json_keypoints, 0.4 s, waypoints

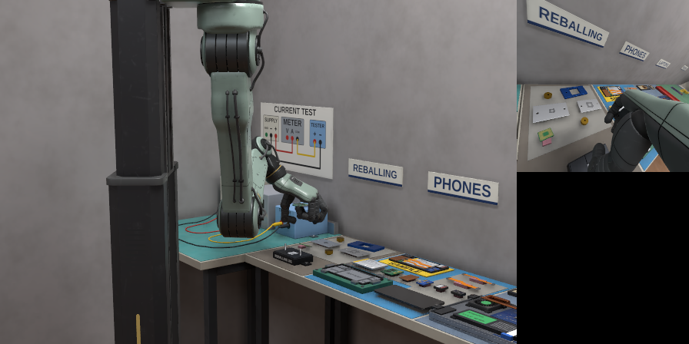R 260 447 100, 6 17 -98, 98 -21 2, 28, tips 22 24 130, 22 89 131, 8 52 90, -13 48 80. Base. Camera 185 -1596 578, -3 99 -16, 100 3 -1
{"arm": {"points": [252.9, 426.7, 218.1, 236.7, 451.7, 99.4, 283.3, 441.7, 100.6], "thumb": [21.9, 23.9, 130.0], "index": [22.0, 88.8, 131.2], "middle": [7.9, 52.5, 89.9], "ring": [-13.3, 48.3, 80.0]}, "base": [0.0, 0.0, 0.000]}

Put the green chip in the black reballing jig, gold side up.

{"arm": {"points": [255.3, 485.8, 183.5, 246.9, 520.0, 67.7, 275.5, 506.2, 66.0], "thumb": [22.7, 37.3, 126.3], "index": [23.5, 75.5, 127.4], "middle": [7.9, 52.5, 86.1], "ring": [-13.3, 48.4, 76.2]}}
